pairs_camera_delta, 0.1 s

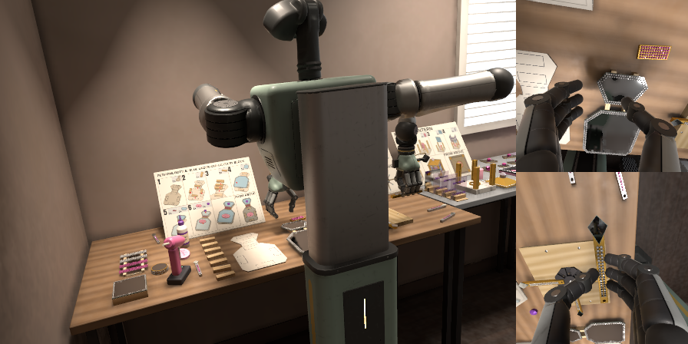R 564 73 1397, 9 96 25, 30 21 -93, 8, tips 0 -14 144, 23 12 145, 0 12 146, -23 12 146. L 96 153 1450, 10 96 25, 93 -18 33, 57, tips 0 38 145, 23 -37 147, 0 -36 147, -23 -37 147. Base. Camera 605, -10 -96 -25

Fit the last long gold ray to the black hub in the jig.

R: position x=-12 y=+14 z=+43 rotation rx=-0.1 ry=-0.5 rz=-0.1 grip=-8 thumb thumb_x=+0 thumb_y=+20 thumb_z=-10 index index_x=+0 index_y=-14 index_z=-6 middle middle_x=+0 middle_y=-12 middle_z=-5 ring ring_x=+0 ring_y=-12 ring_z=-5 | L: position x=+0 y=+0 z=+1 rotation rx=-0.1 ry=+0.0 rz=+0.0 grip=+1 thumb thumb_x=+0 thumb_y=+0 thumb_z=+0 index index_x=+0 index_y=+0 index_z=+0 middle middle_x=+0 middle_y=+0 middle_z=+0 ring ring_x=+0 ring_y=+0 ring_z=+0 | base forward=+0 left=+0 turn_left=+0.0
